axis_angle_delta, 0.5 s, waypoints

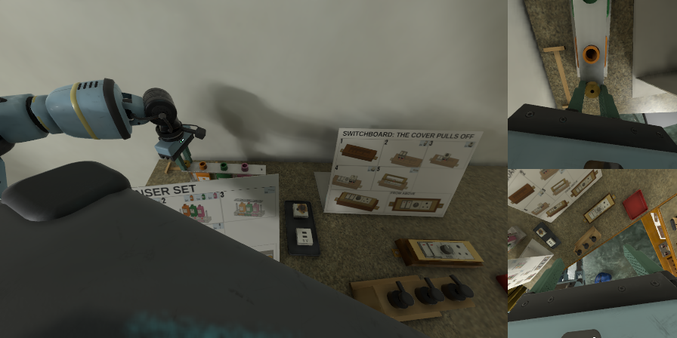R 438 -358 498, 0 0 -100, 0 -100 0, 110. L 396 405 149, 0 -1 -100, -99 -13 0, 25. Base. Head 25 50. Camera 143 32 582, 58 27 -77, 42 -91 0

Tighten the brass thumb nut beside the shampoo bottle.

right position: 0.0 0.0 0.0
left position: 0.0 0.0 -0.1; rotation: -0.02 0.00 -1.00 55.5; gripper: 0.0
